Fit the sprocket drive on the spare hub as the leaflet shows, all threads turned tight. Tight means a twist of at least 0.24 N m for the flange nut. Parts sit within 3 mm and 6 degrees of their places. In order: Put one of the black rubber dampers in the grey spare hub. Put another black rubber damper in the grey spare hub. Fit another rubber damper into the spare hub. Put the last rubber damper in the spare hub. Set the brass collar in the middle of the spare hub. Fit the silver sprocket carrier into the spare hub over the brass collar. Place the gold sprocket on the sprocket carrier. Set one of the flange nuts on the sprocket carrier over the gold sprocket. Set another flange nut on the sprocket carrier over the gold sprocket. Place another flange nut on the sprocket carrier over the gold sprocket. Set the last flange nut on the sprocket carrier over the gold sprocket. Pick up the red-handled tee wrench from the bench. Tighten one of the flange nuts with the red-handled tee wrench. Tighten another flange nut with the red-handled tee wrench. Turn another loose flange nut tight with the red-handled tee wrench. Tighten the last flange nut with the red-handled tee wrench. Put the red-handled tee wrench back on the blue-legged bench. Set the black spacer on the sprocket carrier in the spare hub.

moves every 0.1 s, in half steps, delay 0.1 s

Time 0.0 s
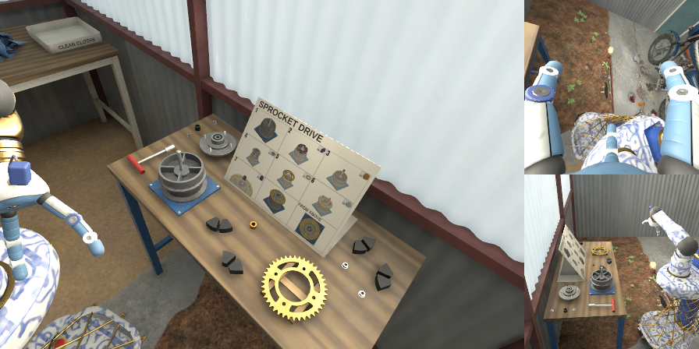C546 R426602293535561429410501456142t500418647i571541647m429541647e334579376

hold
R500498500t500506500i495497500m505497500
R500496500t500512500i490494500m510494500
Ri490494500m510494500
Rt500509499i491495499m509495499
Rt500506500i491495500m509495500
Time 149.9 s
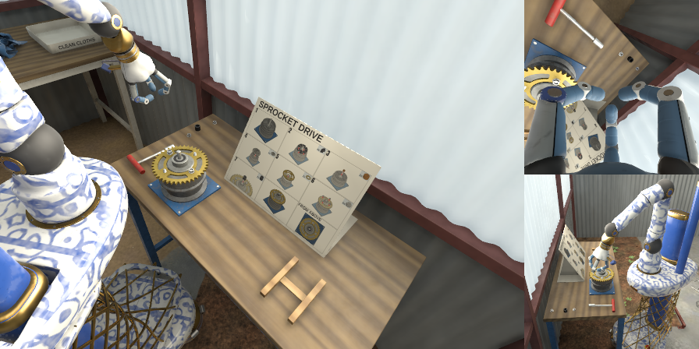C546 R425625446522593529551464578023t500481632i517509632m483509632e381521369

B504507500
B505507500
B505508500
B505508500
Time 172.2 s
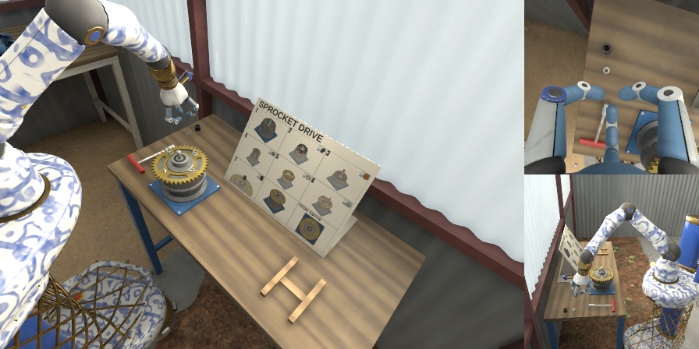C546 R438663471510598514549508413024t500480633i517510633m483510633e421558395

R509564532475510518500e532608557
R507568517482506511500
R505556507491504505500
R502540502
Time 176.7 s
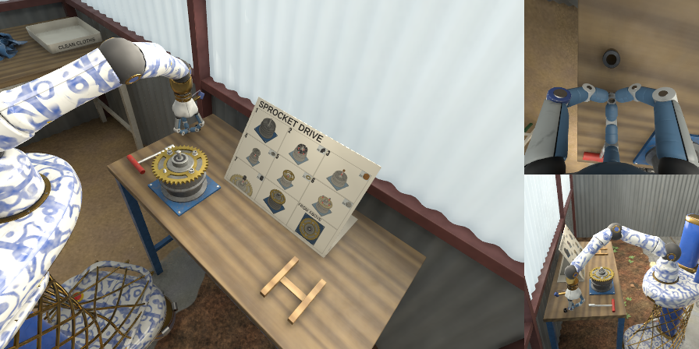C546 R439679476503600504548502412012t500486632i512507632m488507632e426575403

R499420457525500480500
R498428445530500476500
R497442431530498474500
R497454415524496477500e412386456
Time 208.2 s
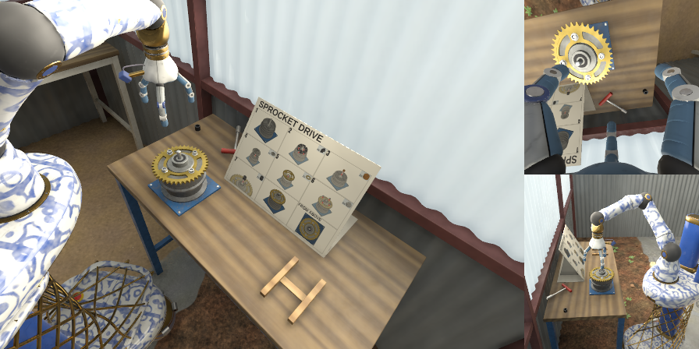C546 R435622427501600501485500599133t500426647i565537647m435537647e418545348

R448500533500490502500e500496526
R460500547500490502500
R477500545500492502500
R493500529
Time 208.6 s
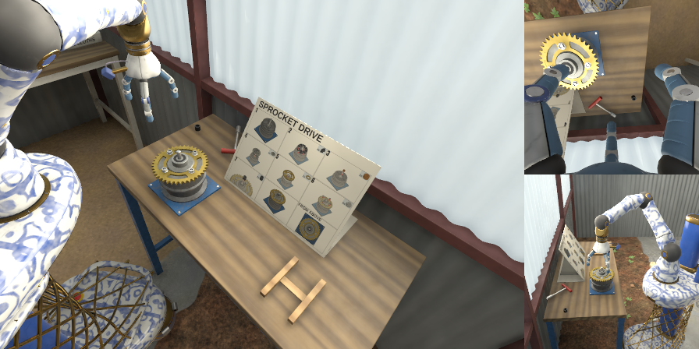C546 R425622434500600500479500598133t500426647i565537647m435537647e419545355

R510496498
R523492467
R540492450
R548494451500498500500
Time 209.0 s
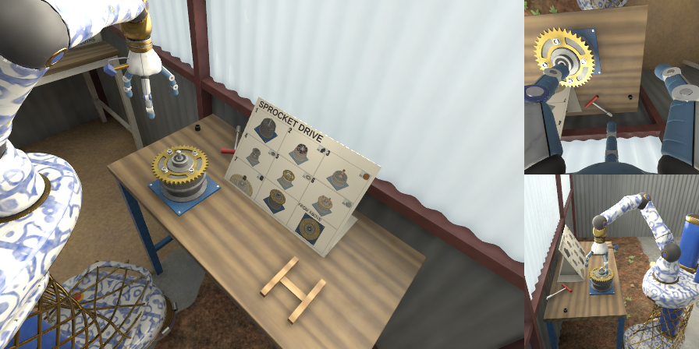C546 R428621432500600500478499597133t500426647i565537647m435537647e419545351

R540496462
R524496475
R510498487
hold
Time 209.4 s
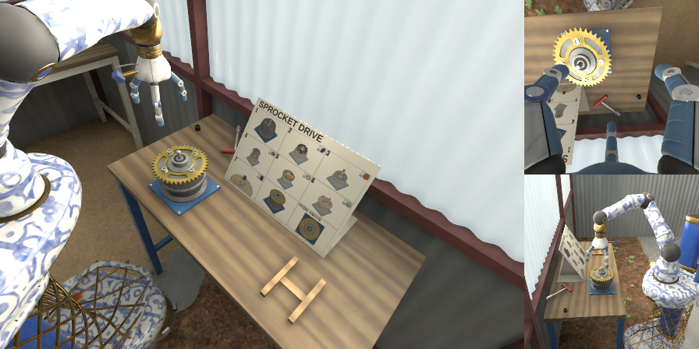C546 R435621425499600501477499597133t500426647i565537647m435537647e419546346

hold
hold
hold
R500482500i499500500
R502464502502504498500
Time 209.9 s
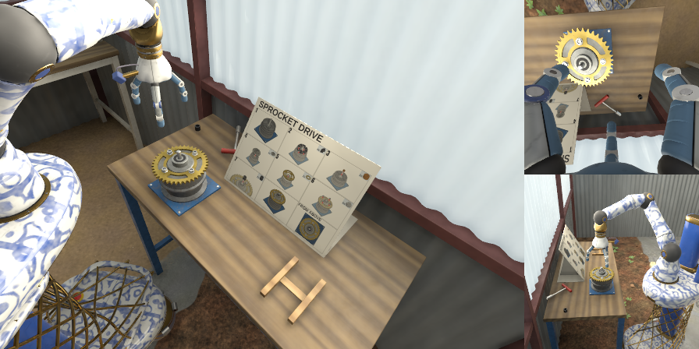C546 R435620425499600500477500597133t500426647i565537647m435537647e418546346

R511464510505526495500
R521476519509550493500
R532504529518568491500e481480505
R537530534526580490500
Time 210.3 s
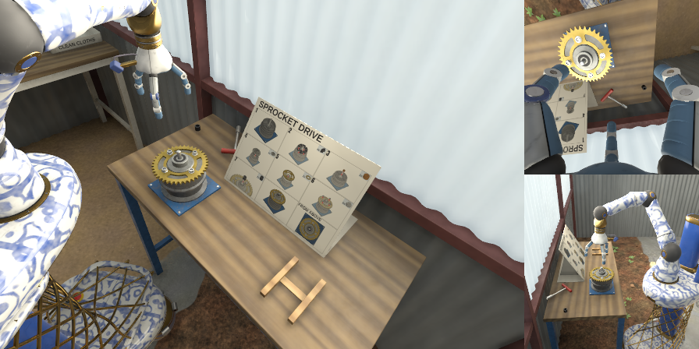C546 R439614428504600505502495600132t500426647i564537647m435537647e414542347

R539544534532584489500
R537544534536584489500
R537544534542582492500
R540546532547580495500
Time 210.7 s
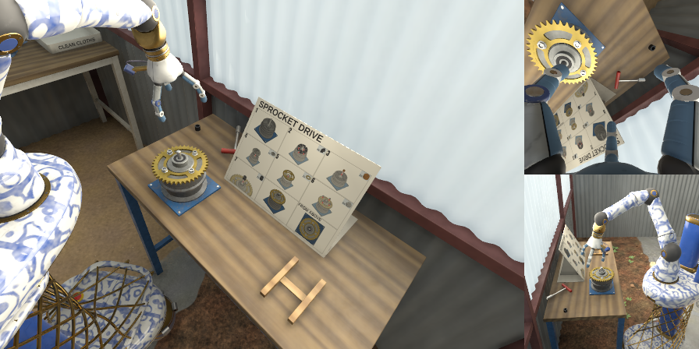C546 R447623436520596521556471578132t500426647i564537647m435537647e408536350

R539546534549578499500
R537548534550578506500
R539546536550578514500e488492567
R541546537549576522500e514510557
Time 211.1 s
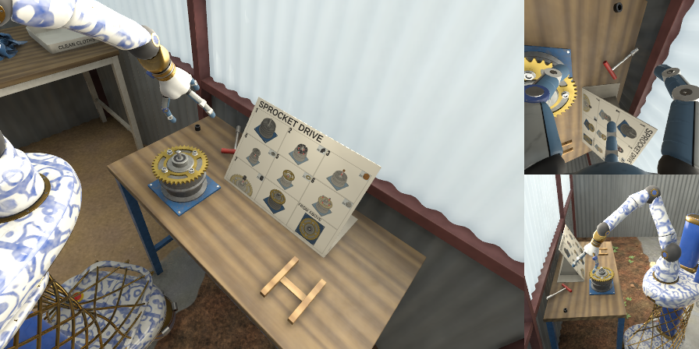C546 R456633443535586537587456521132t500426647i564537647m435537647e404533362

R541548537542574531500e549536534
R541550539536574540500e577562510
R543550539529576545500e591584498
R545548539523576550500e584588507
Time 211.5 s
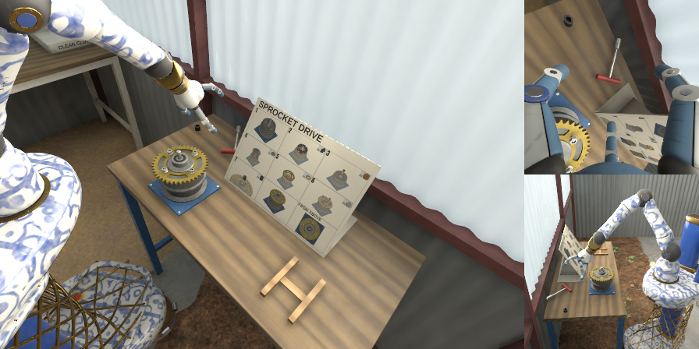C546 R465643452536584541590481460132t500426647i564537647m435537647e419545365

R545546539514576553500
R541546539508574554500
R541546539504576553500
R543546537500578551500
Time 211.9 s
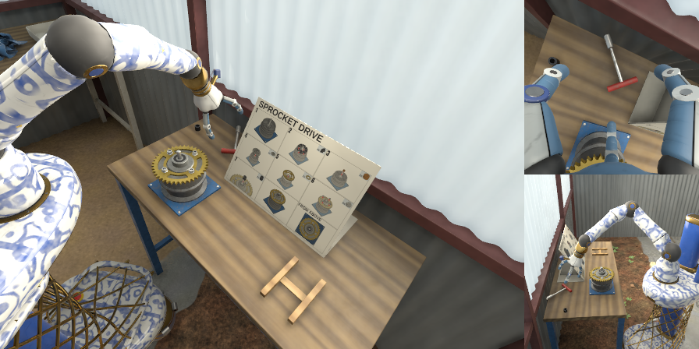C546 R474653460522592532554515417132t500426647i564537647m435537647e431563374

R546550531497576546500
R549556522494566540500
R546556501492542525500
R539552484492516511500
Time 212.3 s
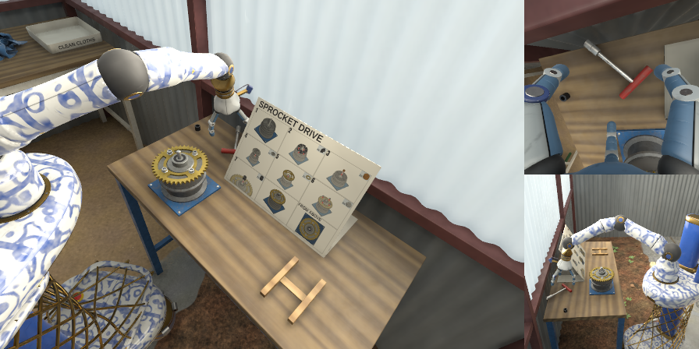C546 R483664465504598521500521402132t500426647i564537647m435537647e436583388

R523542481
R509534491
R502518498500500498500
hold
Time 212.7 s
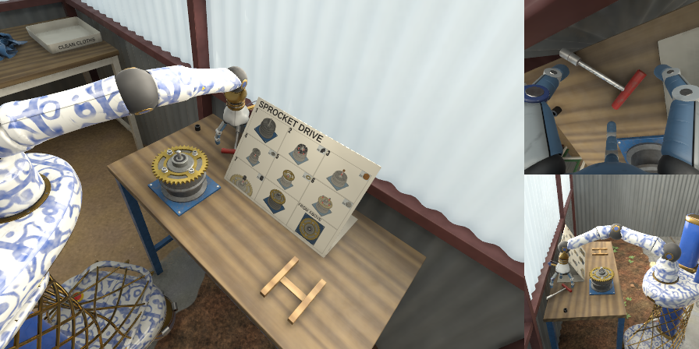C546 R487673462502598518496518402132t500426647i564537647m435537647e437589389

hold
hold
R500500500
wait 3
R496512501
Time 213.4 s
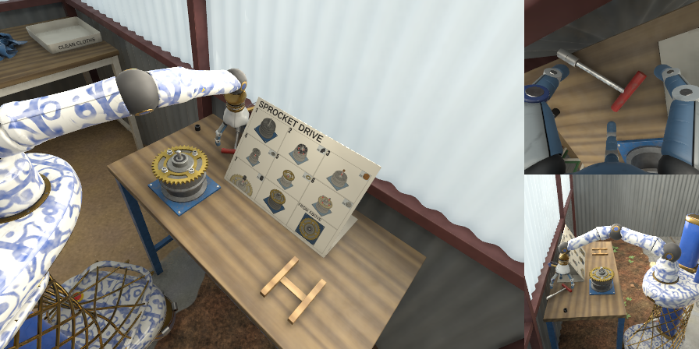C546 R487673462503598519496519402132t500426647i564537647m435537647e437589389

R494526501
R494534501
R494534501
R496530501
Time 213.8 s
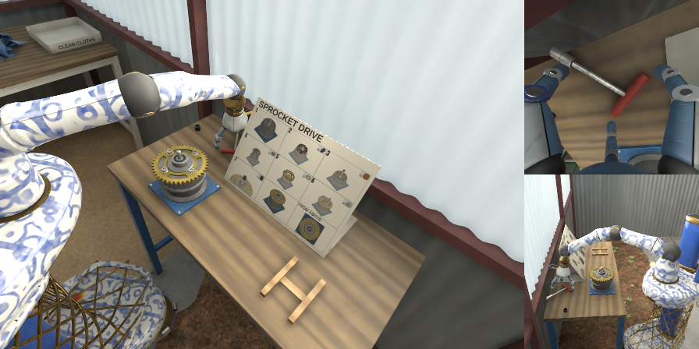C546 R486680462503598519496519402132t500426647i564537647m435537647e437592390

R498524500
R500514500
hold
Rm501500500
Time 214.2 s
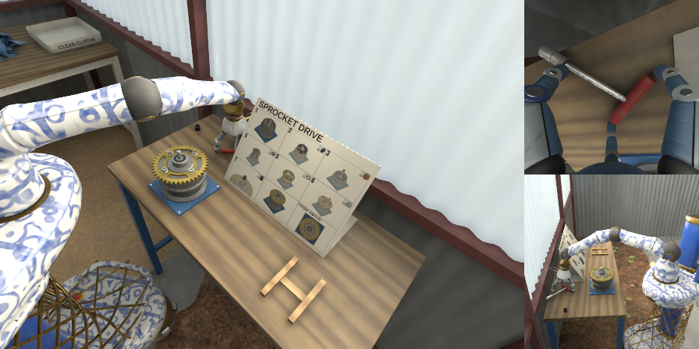C546 R485683463503598518496519402132t500426647i564537647m435537647e437593390

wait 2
Ri492495502m498501500
Ri491495502m502498500
Ri491495502m509495502
Ri491495501m509495502
Ri491494501m509495502
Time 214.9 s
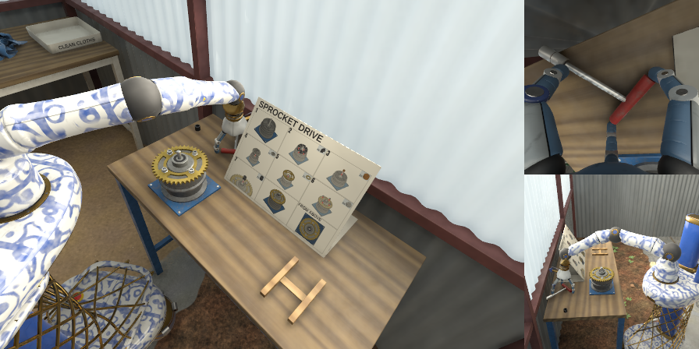C546 R485683463503598518496519402124t500426647i556533649m438535647e437593390

Ri492494501m509496502
Ri491494501m509496502
hold
Ri491498500
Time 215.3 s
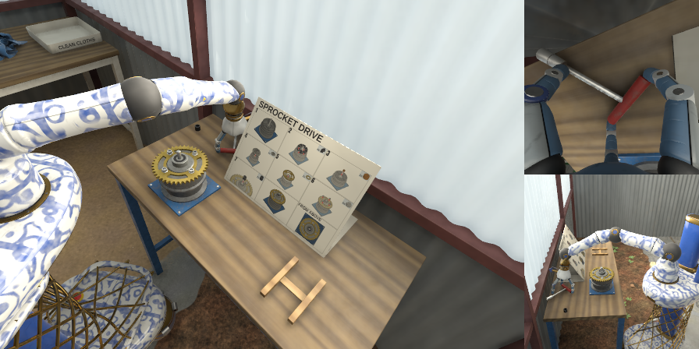C546 R485683462502598518496518402118t500426647i552527649m440534648e437594390

Ri492500500
Rm509496501
Ri493501500
R498500500
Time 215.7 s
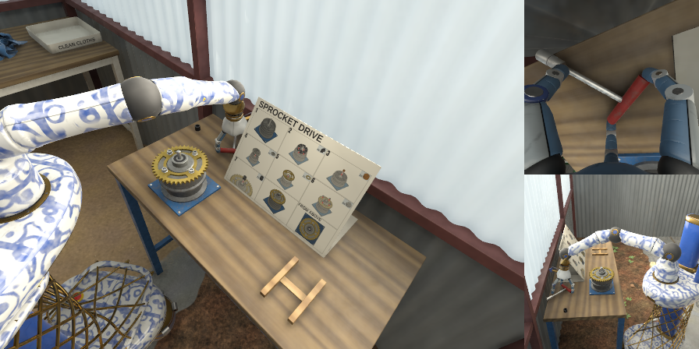C546 R485683462502598518496518402118t500426647i552527649m440533648e437594390

R483496495
R465494491502502500500i491500501
R442492483502506500500i491499501
R426490479504508503500m508499501
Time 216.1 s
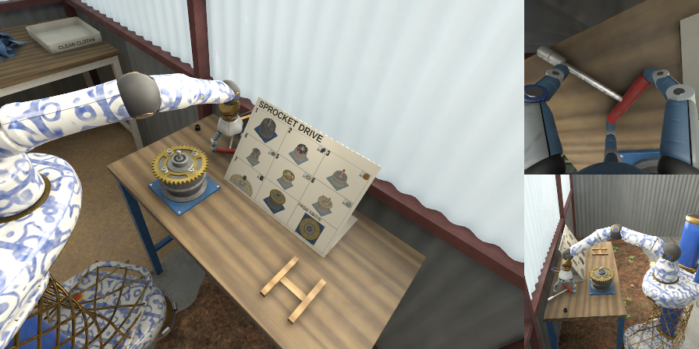C546 R478682461503598519494519402118t500426647i553529649m441532648e437586386

R414482479504508503500i491497500
R416470481504508503500
R443438499508504501500
R477408521514500500500
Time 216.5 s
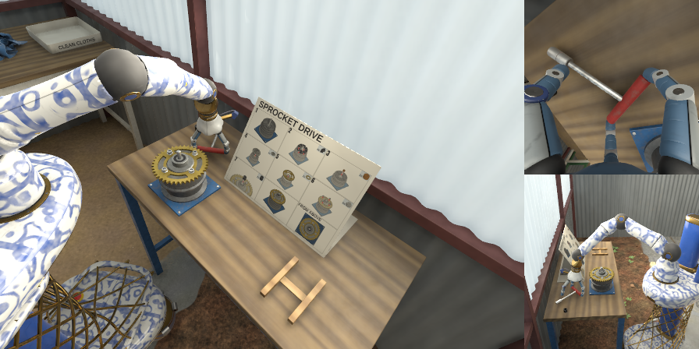C546 R462675458504597524489524403118t500426647i552528649m441532648e434571379

R500398538522500499500
R506402552529500498500
R507420558527500498500
R508440556520500499500
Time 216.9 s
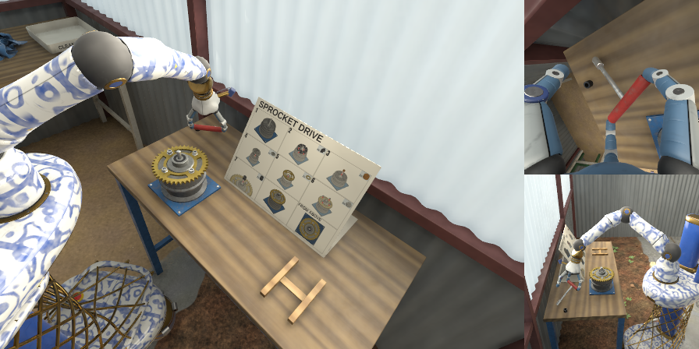C546 R463655468505591540490541409118t500426647i552528649m441532648e432564374

R505460547514500500500
R505476533
R502488516
hold
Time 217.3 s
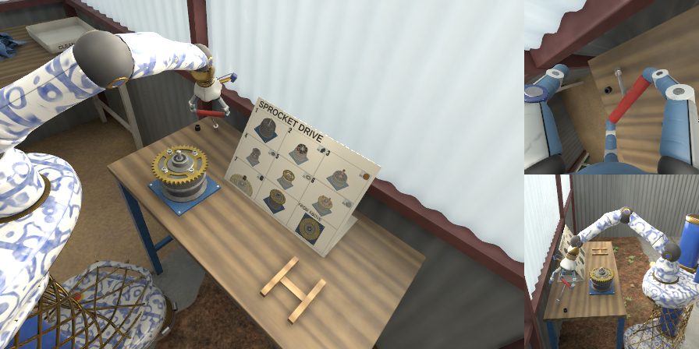C546 R464649476505589546490546412118t500426647i552528649m441532648e432565377

R500498500
hold
hold
hold
Ri481492498m516493500
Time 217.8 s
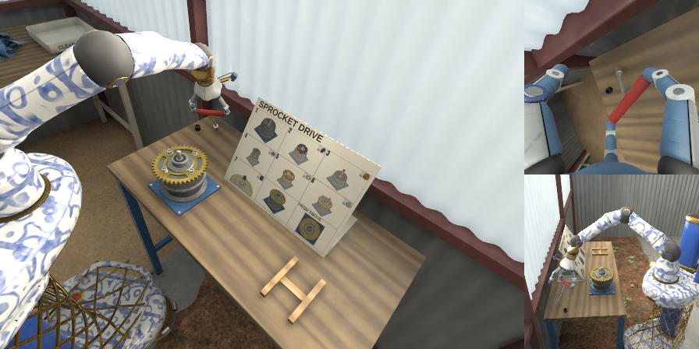C546 R464649476505589546490546412118t500426647i552528649m441532648e432565377

Ri479491498m517492500
hold
Ri481496499m518495501
Ri482498500m518497501
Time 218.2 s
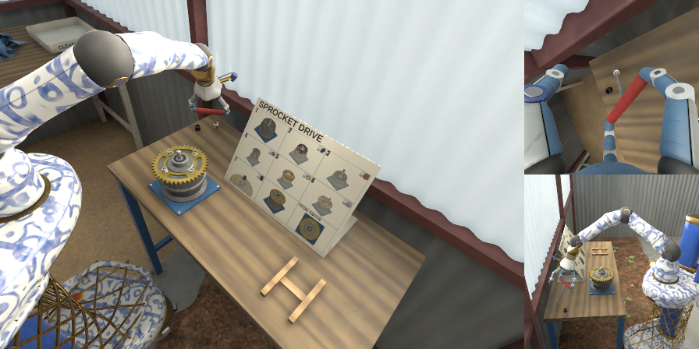C546 R464649476505589546490546412114t500426647i551523648m440529647e432565377

hold
Ri482499500
hold
hold
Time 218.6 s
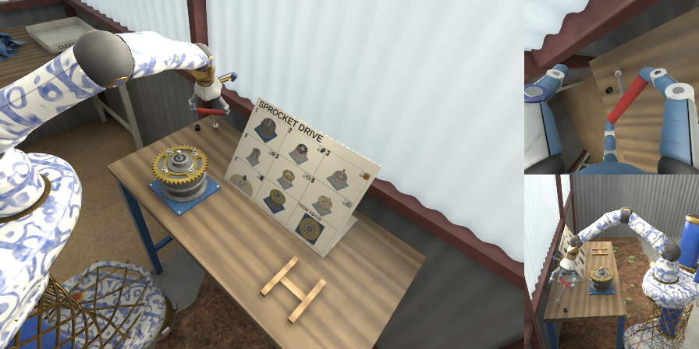C546 R464649476505589546490546412115t500426647i551524649m440529647e432565377

R500480500
R500460498500498498500
R497440491503494492500
R493432479505488481500
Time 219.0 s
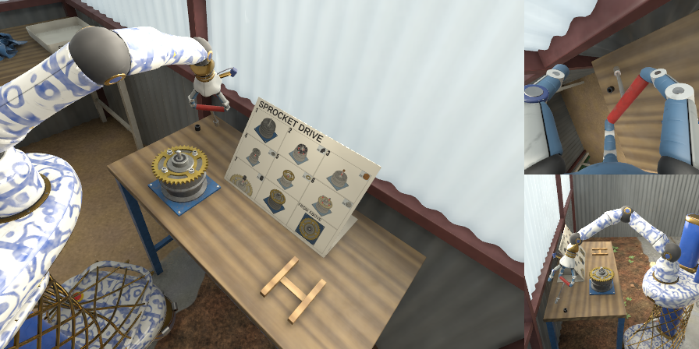C546 R464642475507588547493547412115t500426647i551524649m440529647e430561374

R487434453504472460500e460430441
R480444430501458439500e440412428
R474450417497450429500
R471454415487448425500
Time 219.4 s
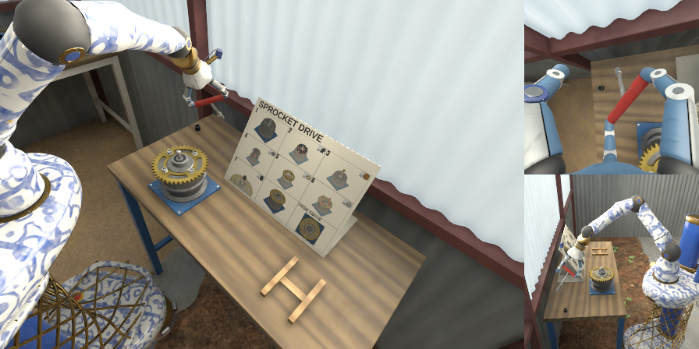C546 R461629462527581553535543417115t500426647i551524649m440529647e417543362

R471454411472444433500
R473454411456446447500
R482458420444448467500
R482460431440452485500
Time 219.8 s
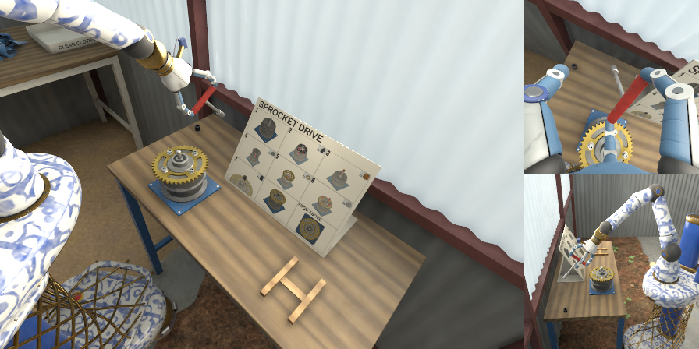C546 R456620444540581544575499434115t500426647i551524649m440529647e400531352

R485462439441454499500
R484466445444456508500
R484466447447454514500
R486470447451454517500
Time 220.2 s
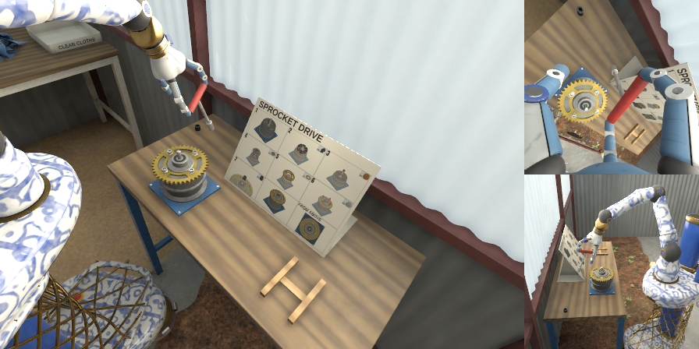C546 R452613430528594519592479468115t500426647i551524649m440529647e405535345

R486486449457456518500
R487506455465462517500
R492522474478478513500e530522505
R497528491491492507500
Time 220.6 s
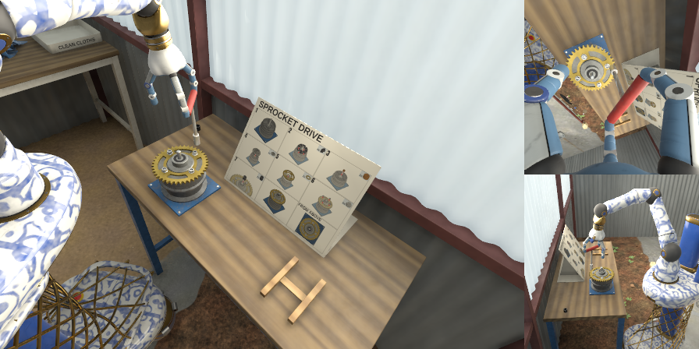C546 R450614421516599500599484498115t500426647i551524649m440529647e411539346

R498520500
hold
hold
hold
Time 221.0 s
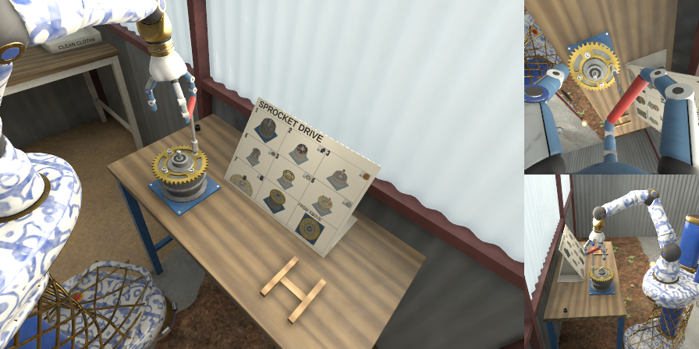C546 R450616421515599500599485498115t500426647i551524649m440529647e412540346

hold
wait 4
R498504500
R496508499
hold
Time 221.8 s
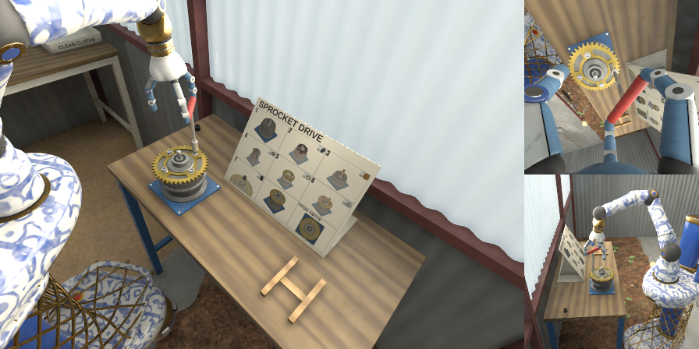C546 R449617421515599500599485498115t500426647i551524649m440529647e412540346

hold
hold
hold
hold
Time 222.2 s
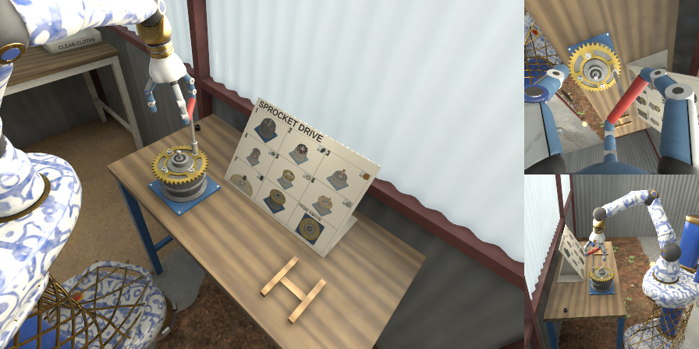C546 R449618421515599500599485498115t500426647i551524649m440529647e412540346

hold
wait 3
R498500498
hold
R498502498
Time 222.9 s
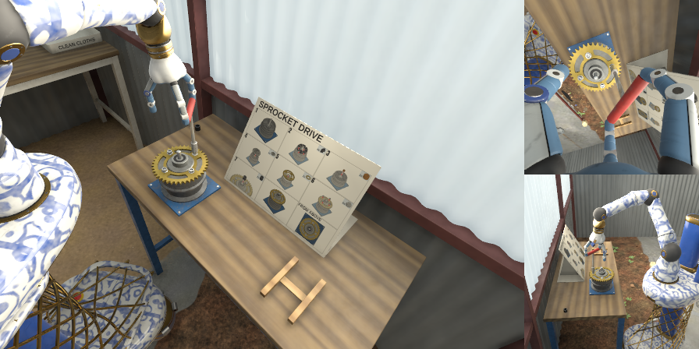C546 R449618420515599500599485498115t500426647i551524649m440529647e412540345

R498502498500496500500
R499502496500488500500
R499500496500486498500
R502500502500508498500
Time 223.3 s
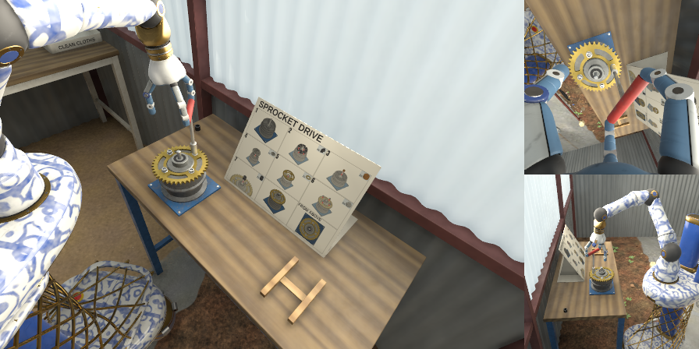C546 R449618420515599501599485505115t500426647i551524649m440529647e412541344

R503500509500526500500
R501500504500506500500
R499498496500480500500
R498498498500494500500
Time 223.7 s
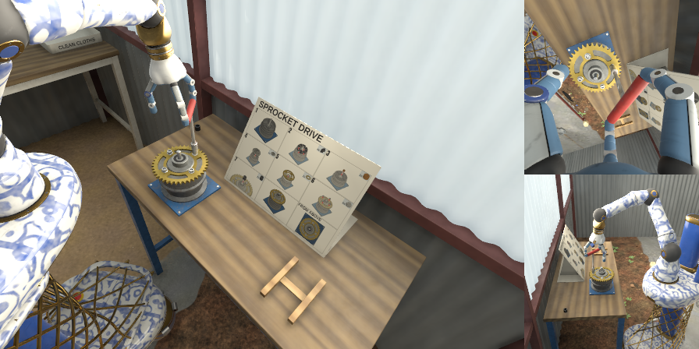C546 R449618420515599500599485502115t500426647i551524649m440529647e412540345

R499500506500520500500
R498500502500506500500
R497500491500480500500e505510481
R501500494500494500500
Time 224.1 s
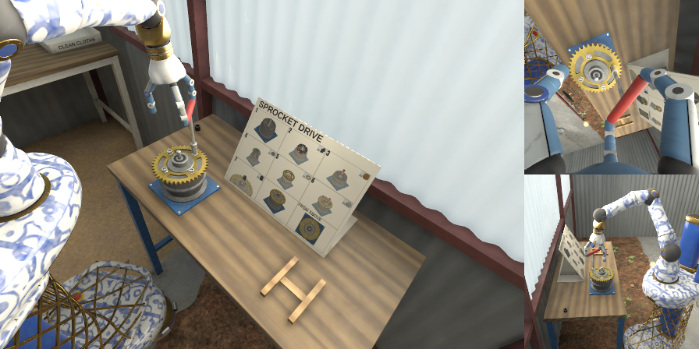C546 R449619420515599500599485502115t500426647i551524649m440529647e412540345

R503500507500520500500
R501500504498506500500
R499498496498478500500
R499500494500484500500
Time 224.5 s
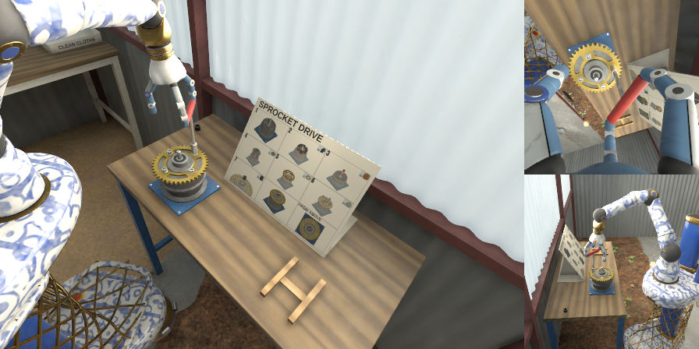C546 R449619420515599500599485503115t500426647i551524649m440529647e412541345

R500502502500506500500
R499500504500512500500
hold
hold
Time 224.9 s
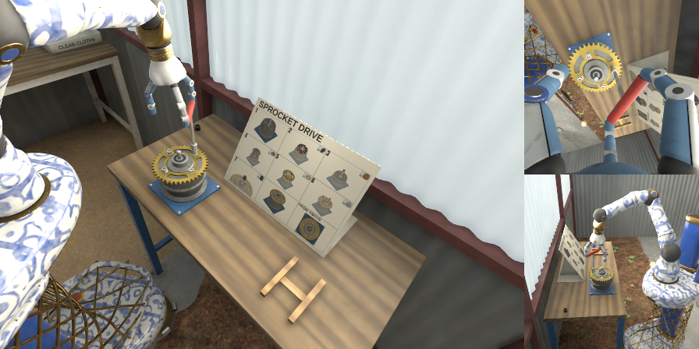C546 R449619420514599500599486499115t500426647i551524649m440529647e412540346

hold
hold
R500504500
R500506500
R500504500
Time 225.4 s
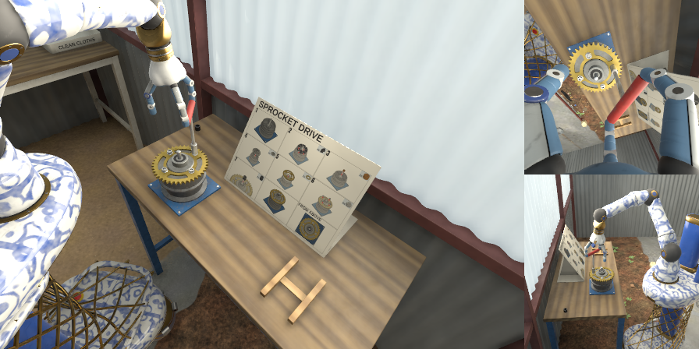C546 R449620420514599500599486499115t500426647i551524649m440529647e412540346

hold
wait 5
Ri512507500m492505500
Ri515508499
Ri517510497m491505500
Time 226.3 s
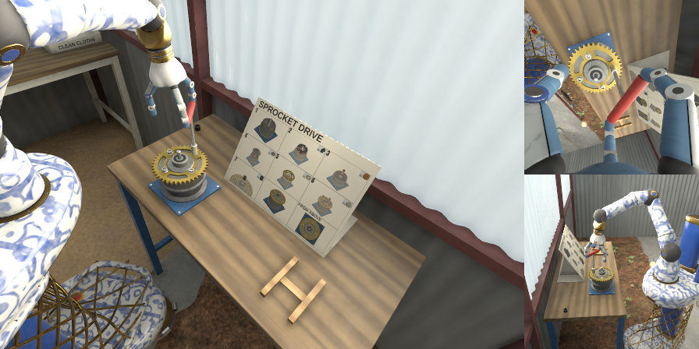C546 R449620420514599500599486499120t500426647i554527649m438531647e412540346

Ri514509497m494504499
Ri504506499m500502500
Ri499503500m503502500
Ri495500500m504501500
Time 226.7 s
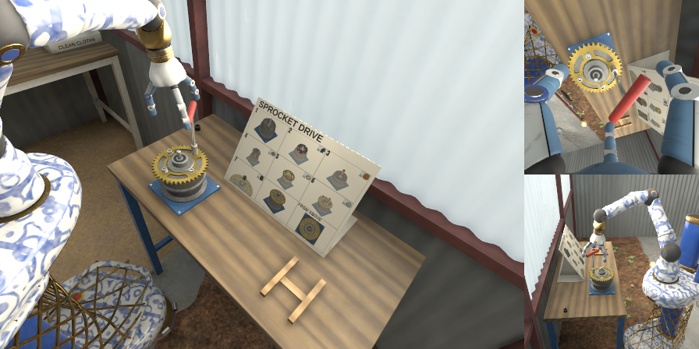C546 R449620420515599500599485499137t500426646i569537647m432536647e412540346

Ri497500500
hold
Ri500501500
hold
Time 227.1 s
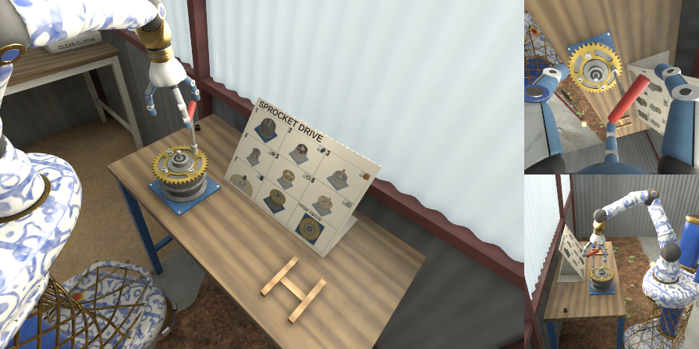C546 R449620420515599500599485499133t500426646i565537647m435537647e412540346

Rm500501500
R504502499
R527504494499500504500
R552506492501500508500
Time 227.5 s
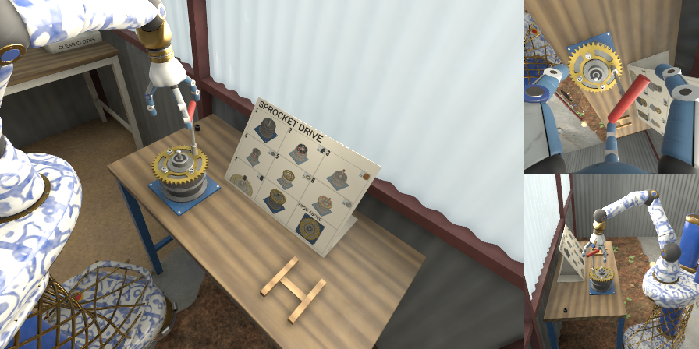C546 R450620420514599500599486499133t500426647i565537647m435537647e414542346

R568506504500500512500
R572506521500500514500
R566506532500500514500
R560506533500500510500
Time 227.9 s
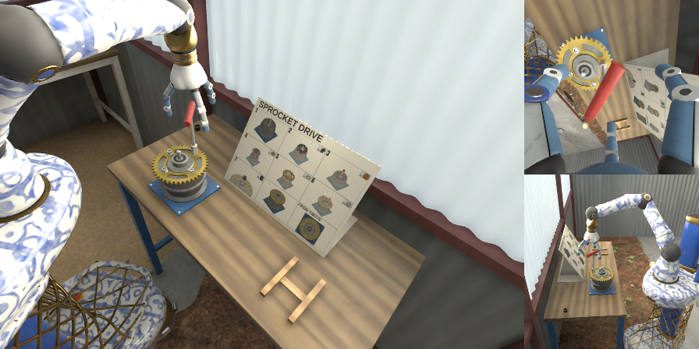C546 R464621422504600500600496499133t500426647i565538647m435538647e424551352

R558502529501496504500
R559500523500492500500
R559500509500490498500
R556502492500490498500
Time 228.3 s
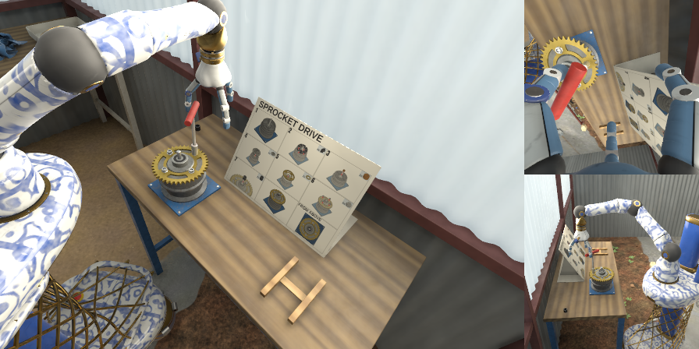C546 R476622428500600500600500503134t500426646i565538647m435538647e430559361

R547500471500490498500
R531498458500490498500
R512498449500490498500
R492500448500490500500
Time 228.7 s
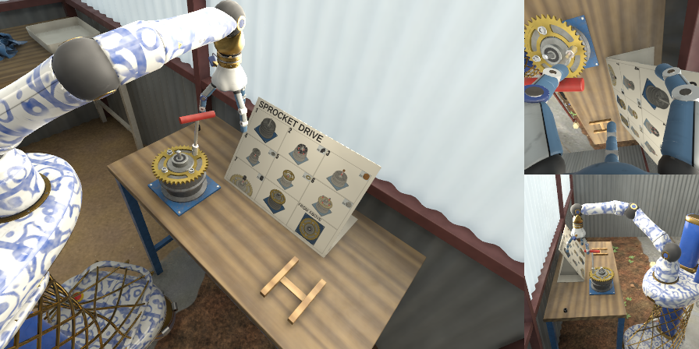C546 R484622421500600500599500510134t500426646i565538647m435538647e431561357

R471500455500490500500
R454498469498490500500
R443498489500490500500e481480463
R440500507500490502500
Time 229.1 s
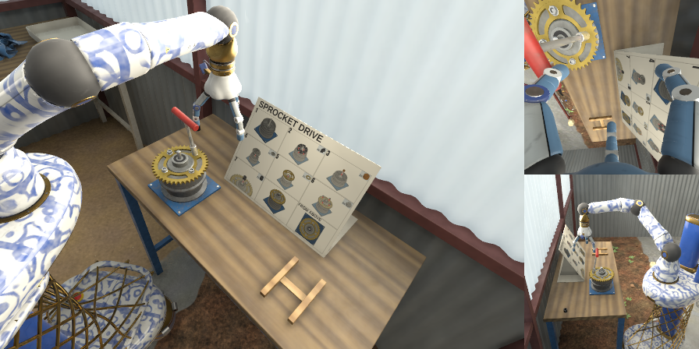C546 R478622413501600500598499517133t500427647i565538647m435538647e427556347

R445500528500490502500
R455498546500490502500
R473500559500490500500
R492500566500490500500
